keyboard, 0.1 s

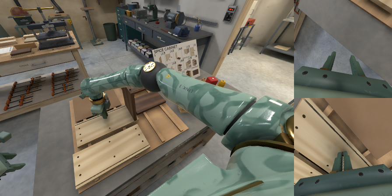R -233 512 375, 0 100 0, 3 0 100, 6. L -504 476 134, -17 93 33, 78 33 -53, 45. Base. Head -30 45. Camera 1429, 0 71 71, 100 0 0

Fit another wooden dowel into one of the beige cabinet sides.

R> a2 r11 x6
